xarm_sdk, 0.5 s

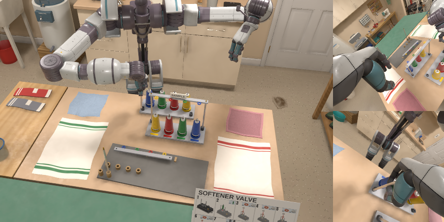R 366 -29 160, 14 7 -99, -95 30 -11, 0, tips 24 39 133, 28 64 134, 9 56 79. L 524 454 504, 0 0 -100, -77 64 0, 46, tips 21 -25 153, 34 -91 155, 9 -91 154. Base. Camera 1786 -71 1372, -71 9 -69, 12 99 1
right.set_servo_cartesian([366.4, -29.2, 160.4, -173.7, 6.1, -107.0])
right.set_gripper_position(1)
right.move_thumb(23.7, 39.3, 132.7)
right.move_index(28.1, 63.9, 133.8)
right.move_middle(8.6, 55.9, 78.9)
left.set_servo_cartesian([523.9, 454.2, 503.9, 179.9, -0.2, -129.6])
left.set_gripper_position(327)
left.move_thumb(21.1, -24.9, 153.2)
left.move_index(33.7, -91.1, 154.5)
left.move_middle(8.9, -91.2, 154.5)
base.move(0.0, 0.0, 0.0)

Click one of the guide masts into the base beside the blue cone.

right.set_servo_cartesian([366.8, -30.8, 169.6, -173.7, 6.0, -107.0])
right.set_gripper_position(0)
right.move_thumb(25.8, 44.3, 132.1)
right.move_index(28.0, 62.1, 133.6)
right.move_middle(8.6, 56.0, 79.0)
left.set_servo_cartesian([524.4, 453.9, 504.6, 180.0, -0.1, -129.6])
left.set_gripper_position(332)
left.move_thumb(21.3, -24.8, 153.1)
left.move_middle(8.9, -91.3, 154.4)
base.move(0.1, 0.0, 0.0)
